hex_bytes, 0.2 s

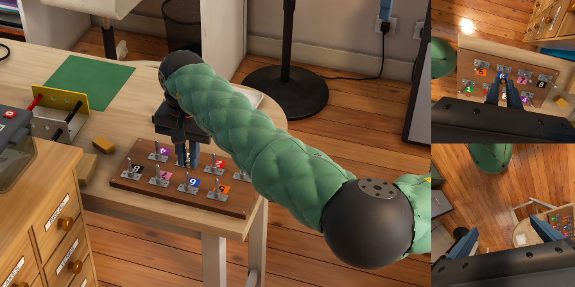R 348 733 1277, 0 100 0, -47 0 -88, 110. L -70 962 1058, 0 100 0, -94 0 34, 15. Camera 1056, -1 66 75, 100 2 0

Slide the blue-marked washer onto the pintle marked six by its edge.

80080080080080080000083580B82A800800800EAE
